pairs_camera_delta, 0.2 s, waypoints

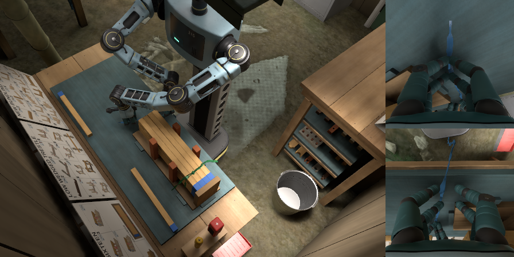R -152 -83 1619, -25 61 75, 63 69 -36, 25, tips 19 -25 130, 19 17 130, -19 19 131, -19 -20 131. L -304 -42 1588, 8 48 87, -12 -87 49, 0, tips 18 4 131, 19 -7 131, -19 -7 130, -19 4 131. Base. Camera 1414, 5 -49 -87

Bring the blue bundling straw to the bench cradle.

R: position x=-1 y=-1 z=-2 rotation rx=+0.5 ry=+0.7 rz=-0.1 grip=+14 thumb thumb_x=+1 thumb_y=-3 thumb_z=+0 index index_x=+0 index_y=+10 index_z=+1 middle middle_x=+0 middle_y=+1 middle_z=+0 ring ring_x=+0 ring_y=-2 ring_z=+0 | L: position x=+0 y=+2 z=+2 rotation rx=+0.1 ry=+0.2 rz=-0.2 thumb thumb_x=+0 thumb_y=-12 thumb_z=-5 index index_x=+0 index_y=+18 index_z=-8 middle middle_x=+0 middle_y=+15 middle_z=-8 ring ring_x=+0 ring_y=-16 ring_z=-8 | base forward=+0 left=+0 turn_left=+0.0
